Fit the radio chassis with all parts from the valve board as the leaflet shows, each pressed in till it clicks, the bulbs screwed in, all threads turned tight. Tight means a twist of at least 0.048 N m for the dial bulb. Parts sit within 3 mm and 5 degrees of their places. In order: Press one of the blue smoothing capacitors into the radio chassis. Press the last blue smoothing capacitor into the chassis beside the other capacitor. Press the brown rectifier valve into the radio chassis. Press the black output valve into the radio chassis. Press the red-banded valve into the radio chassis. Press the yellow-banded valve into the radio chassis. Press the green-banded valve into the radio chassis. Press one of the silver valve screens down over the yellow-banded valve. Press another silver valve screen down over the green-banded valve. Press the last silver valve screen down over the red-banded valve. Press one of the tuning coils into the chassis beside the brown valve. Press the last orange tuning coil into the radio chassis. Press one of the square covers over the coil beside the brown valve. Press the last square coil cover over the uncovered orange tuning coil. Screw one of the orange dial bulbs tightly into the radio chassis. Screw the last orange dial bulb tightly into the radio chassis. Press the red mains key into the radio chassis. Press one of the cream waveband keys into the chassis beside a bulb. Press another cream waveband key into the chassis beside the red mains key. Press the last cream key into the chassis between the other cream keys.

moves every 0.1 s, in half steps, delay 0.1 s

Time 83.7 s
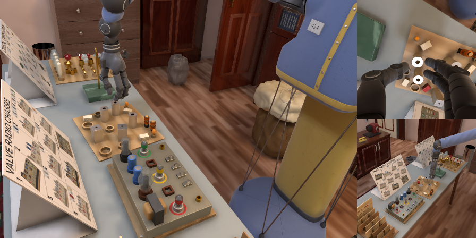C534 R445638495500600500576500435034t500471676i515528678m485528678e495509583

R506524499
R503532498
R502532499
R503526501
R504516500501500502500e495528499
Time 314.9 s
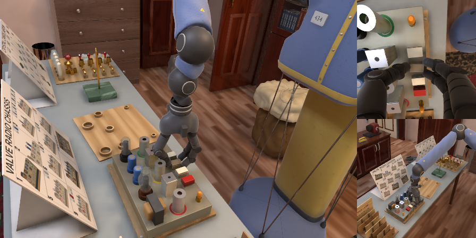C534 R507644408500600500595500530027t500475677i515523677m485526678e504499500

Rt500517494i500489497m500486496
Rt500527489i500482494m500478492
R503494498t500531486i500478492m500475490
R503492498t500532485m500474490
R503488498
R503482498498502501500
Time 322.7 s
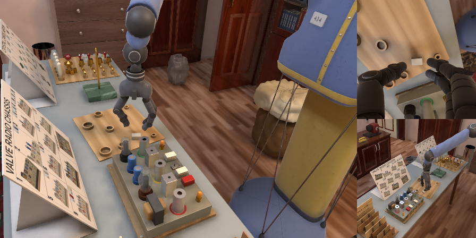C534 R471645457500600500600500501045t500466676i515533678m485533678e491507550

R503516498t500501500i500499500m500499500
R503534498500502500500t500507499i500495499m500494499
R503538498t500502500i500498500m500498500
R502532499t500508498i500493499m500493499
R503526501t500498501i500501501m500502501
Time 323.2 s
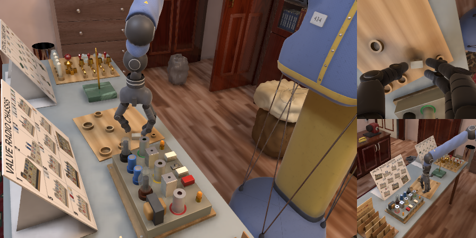C534 R471653456500600500600500500038t500470676i515530677m485530678e491511549

R503518501t500497501e498514492
R503510498
R503504498
hold
hold
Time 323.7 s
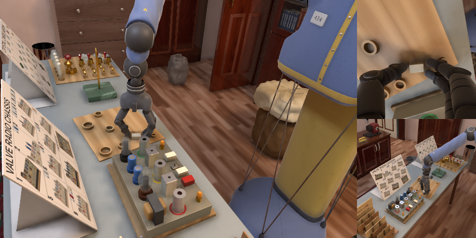C534 R471657456500600500600500500041t500467676i515531678m485531678e490514548

hold
Rt500505500i500495500m500494500
hold
Rt500505500i500495500m500494500
Rt500505500i500495500m500494500
Rt500499500i500495500m500499500
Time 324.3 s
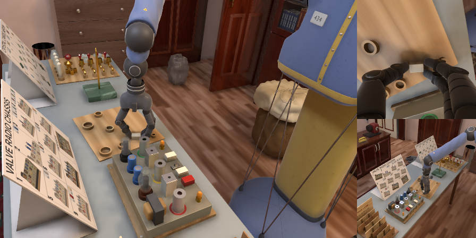C534 R471657456500600500600500500031t500472677i515525678m485527679e490514548

Rt500499500i500495500
Rt500502500i500499500m500496499
Rt500507498i500499499m500494498
Rt500509498i500498499m500494498
Ri500497499
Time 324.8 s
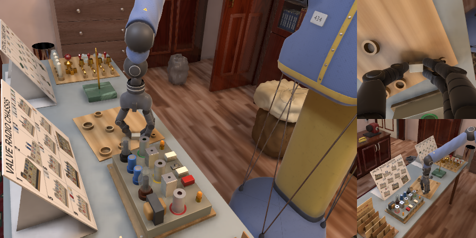C534 R471657456500600500600500500030t500472677i515523678m485525679e490514548

R502490499
R502478499i500496498m500493498
R503462498
R507444496
R514430485500498500500
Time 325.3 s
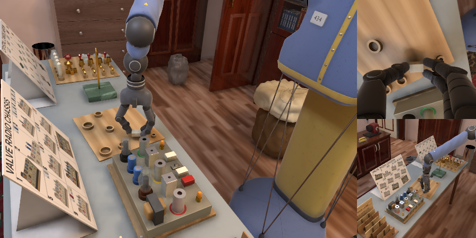C534 R472649456499600500600501500029t500473677i515523678m485526678e491510550

R530424464502494499500e509456476
R546426439502490499500t500507498e512456452
R559434422502486499500t500508497i500495499m500492498e514464436
R568448413500484500500e515474425
R572458408500482500500e517480417
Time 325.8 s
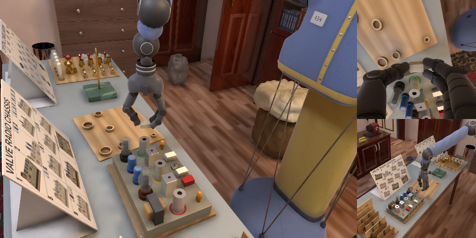C534 R484632439500600500599500510029t500473676i515523678m485526678e494499537

R574466404500482500500t500508498e518486411
R577478405500482500500e521496407
R572492408500484500500e522504409
R565512417500486500500e522516414
R551530436499488498500
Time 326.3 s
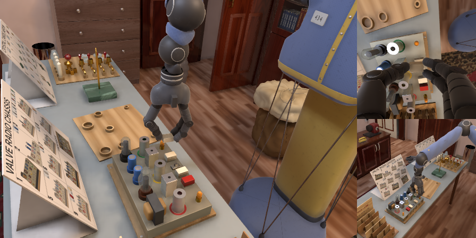C534 R503628413500600500597500526029t500473677i515523678m485526678e500497512

R533544461499492498500
R515544482
R507536496
R503520501
R504508500
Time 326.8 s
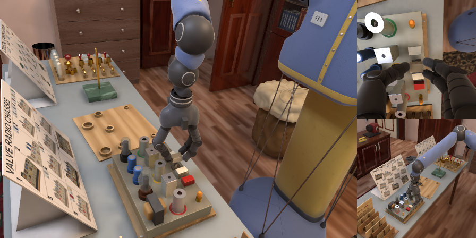C534 R507639408501600500596499530029t500473677i515523678m485526678e501504505

R503500498
hold
R502496499
R502498499500496500500
R502502499502492499500
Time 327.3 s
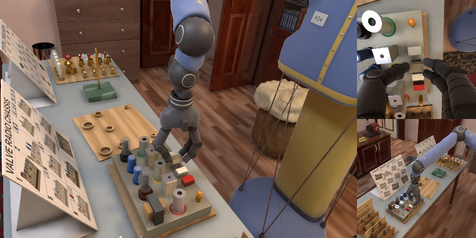C534 R508639408500600500595500530029t500473677i515523678m485526678e501504505

R501506497501492497500
R501506497
R503504501
R504504500501500502500
R504506500
